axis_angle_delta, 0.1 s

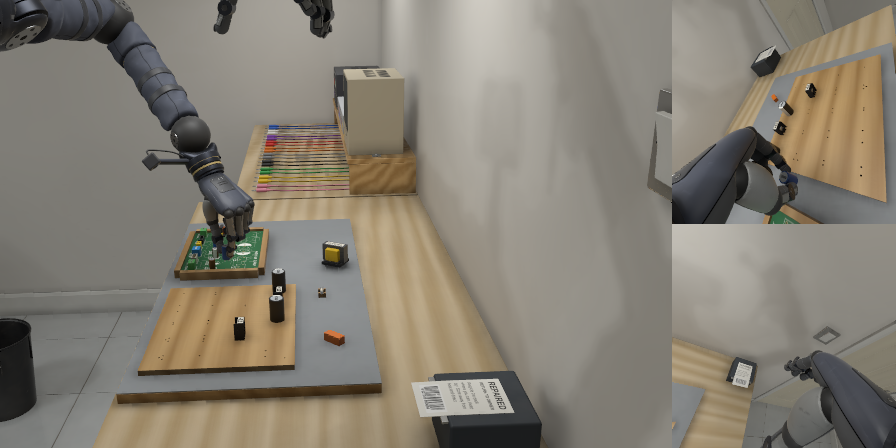R 592 12 528, 0 0 -100, 100 0 0, 96, tips 15 -12 123, 21 106 124, 4 106 125, -13 107 122, -28 104 102. L 344 381 97, 0 0 -100, -88 47 0, 4, tips 15 -32 125, 16 -59 126, 7 -44 67, -10 -41 59, -22 -41 53. Camera 878 -752 585, -26 91 -34, 96 27 -2

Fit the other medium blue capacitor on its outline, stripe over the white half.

right position: -0.1 0.0 0.0
left position: -0.4 0.6 0.0; rotation: 0.00 0.01 -1.00 5.5; gripper: 0.0; thumb: 0.1 -0.7 -0.2; index: 0.1 0.7 -0.2; middle: 0.0 0.0 0.0; ring: 0.0 0.0 0.1; little: 0.0 0.0 0.1
